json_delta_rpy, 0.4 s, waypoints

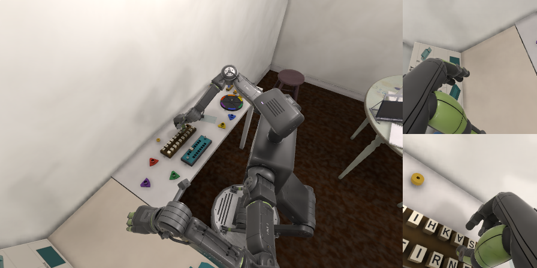R 551 -149 71, 3 -1 -100, 94 -35 4, 15, tips 15 26 124, 15 68 126, 7 43 74, -10 40 65, -21 39 59. L 350 491 380, 0 0 -100, -100 0 0, 96, tips 15 12 123, 21 -106 124, 4 -106 125, -13 -107 122, -28 -104 102. Base. Camera 131 643 1087, 21 -60 -77, -94 -33 0

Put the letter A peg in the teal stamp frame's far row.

{"right": {"position": {"x": 4.3, "y": -3.1, "z": -11.6}, "rotation": {"roll": 0.4, "pitch": 0.1, "yaw": 5.4}, "thumb": {"thumb_x": -0.1, "thumb_y": 0.1, "thumb_z": 0.0}, "index": {"index_x": 0.3, "index_y": -0.4, "index_z": 0.0}, "middle": {"middle_x": 0.0, "middle_y": 0.0, "middle_z": -0.2}, "ring": {"ring_x": 0.0, "ring_y": 0.0, "ring_z": 0.2}, "little": {"little_x": 0.2, "little_y": 0.1, "little_z": -0.4}}, "left": {"position": {"x": 0.5, "y": 0.5, "z": -0.4}, "rotation": {"roll": 0.1, "pitch": 0.0, "yaw": 0.0}}, "base": {"forward": -0.1, "left": 0.0, "turn_left": 0.0}}
